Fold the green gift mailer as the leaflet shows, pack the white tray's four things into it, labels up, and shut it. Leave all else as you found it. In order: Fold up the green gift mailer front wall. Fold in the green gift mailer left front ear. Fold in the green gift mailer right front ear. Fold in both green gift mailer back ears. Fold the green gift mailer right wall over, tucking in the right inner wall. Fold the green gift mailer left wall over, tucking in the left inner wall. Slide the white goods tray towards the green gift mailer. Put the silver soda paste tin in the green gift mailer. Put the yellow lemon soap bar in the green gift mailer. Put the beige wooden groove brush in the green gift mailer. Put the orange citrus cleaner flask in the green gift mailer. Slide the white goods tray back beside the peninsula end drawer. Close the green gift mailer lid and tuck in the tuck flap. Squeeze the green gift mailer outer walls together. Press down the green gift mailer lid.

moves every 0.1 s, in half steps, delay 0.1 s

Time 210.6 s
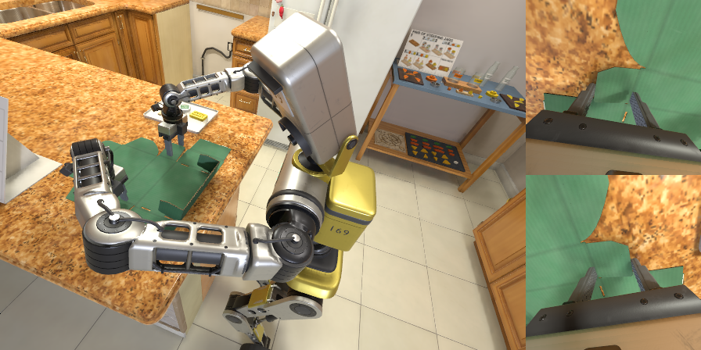C544 R437664440499600496534504594062e504598470 L412664368501600504533496594062e451601306

R488472462 L513474536
R487480459 L515480540e502486520
R487486459 L515486540
R491498469 L512498531
hold
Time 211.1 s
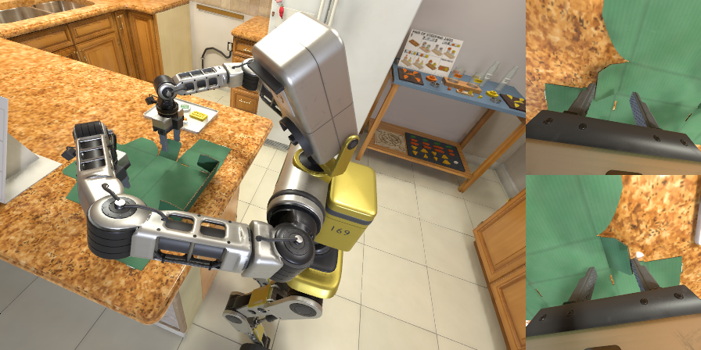C544 R436655435498600497534504594061e502594466 L414655373500600504533496594062e452596310

L506516513
hold
R498514492489500503475 L505516508510502495474
R507508516469498509500e541518548 L494510482531502488500
R515512540447498517500e572540581 L487514459550502479500
